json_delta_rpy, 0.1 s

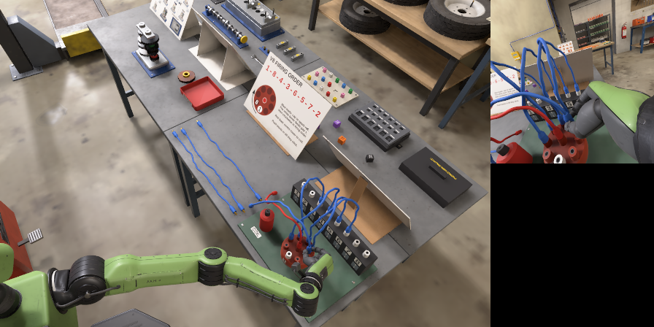R -49 -810 1012, 76 -5 -65, -6 -100 0, 3, tips 15 35 124, 16 59 125, 7 45 63, -10 44 56. Base. Camera -376 -445 2113, 54 -22 -81, -38 -93 0

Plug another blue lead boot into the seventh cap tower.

{"arm": {"position": {"x": 0.3, "y": -0.3, "z": -6.3}, "grip": 0.00}}
